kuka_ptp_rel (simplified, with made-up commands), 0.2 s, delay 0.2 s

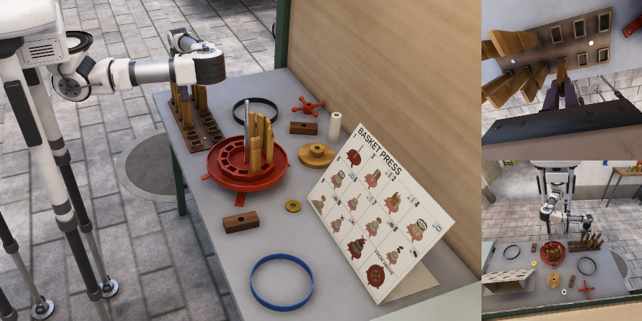R joints 23 95 -101 120 89 -78 95, 581 244 892, 0 0 -100, 1 -100 0, 11. Torso joints 685. Base. Camera 292 -1204 1798, 25 72 -64, 94 -34 -1

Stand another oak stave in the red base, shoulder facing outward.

PTP_REL {A1 0.53, A2 1.57, A3 3.37, A4 0.34, A5 3.01, A6 -2.15, A7 -0.36}
GRIP(0.2)
